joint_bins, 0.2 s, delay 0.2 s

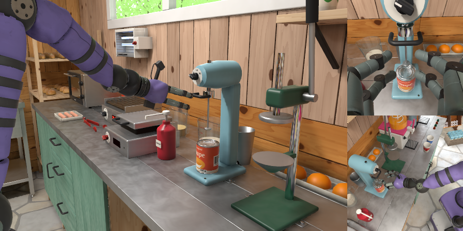R joints -63 10 12 114 -111 31 -147, 335 548 297, 66 67 -35, 71 -70 0, 33, tips 18 -26 146, 18 23 147, -18 23 147, -18 -23 147. Torso joints 530. Camera 482 -369 474, -19 95 -24, 98 19 -1

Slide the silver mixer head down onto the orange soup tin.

128 128 128 128 127 128 128 31 128 133 127 128 124 126 128 124 126 128 132 126 128
